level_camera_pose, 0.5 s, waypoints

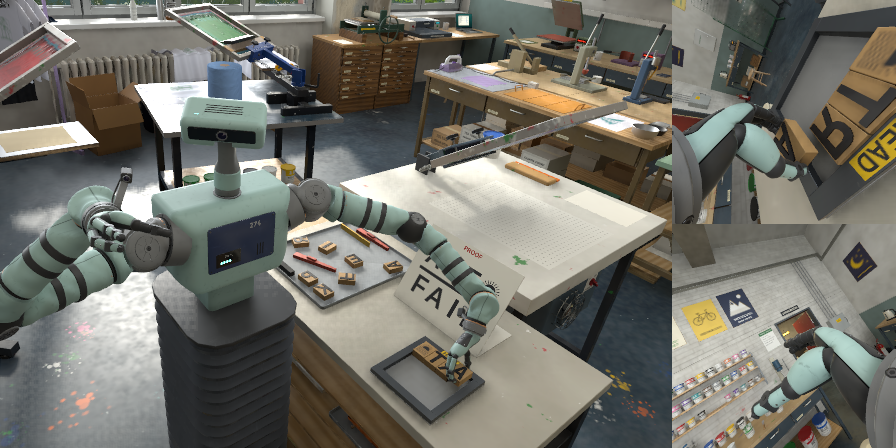R -241 405 639, 93 -3 -38, -36 -35 -86, 81, tips 13 -10 103, 18 89 104, 3 90 105. L 430 1026 1043, 18 96 -23, 77 1 64, 55, tips 12 -7 105, 18 -74 106, 3 -74 105. Base. Camera 1083, 4 49 87, 100 -9 0
R440601410593497462464465414081t500500500i500500500m500500500 L607757511518596477577501564055t500500500i500500500m500500500 B500500500

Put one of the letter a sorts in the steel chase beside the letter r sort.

L607759511522594475577499564041t501479498i500513500m500509499
